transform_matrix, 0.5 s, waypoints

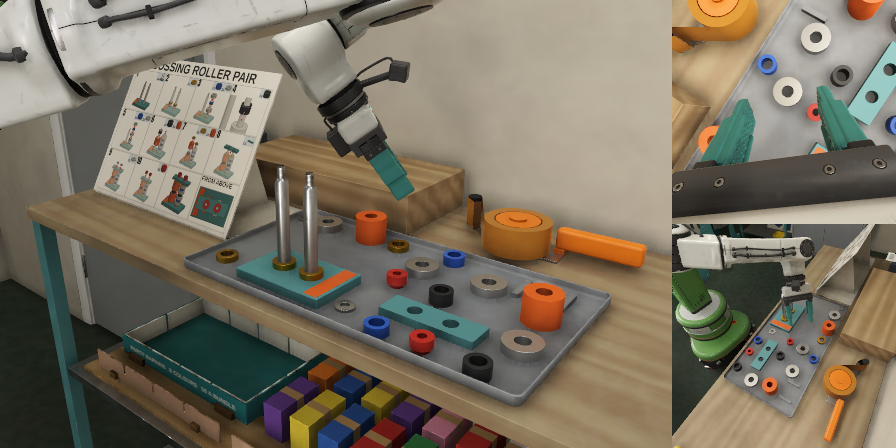R 883 32 151, 45 -35 -82, -61 -79 0, 63. Camera 247 -585 432, 60 71 -37, 76 -64 0
matrix: 0.648 -0.614 0.450 0.883 -0.502 -0.789 -0.354 0.032 0.573 0.003 -0.820 0.151; gripper: 0.063

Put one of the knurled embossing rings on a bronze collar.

matrix: 0.649 -0.636 0.418 0.917 -0.532 -0.772 -0.348 0.007 0.544 0.003 -0.839 0.064
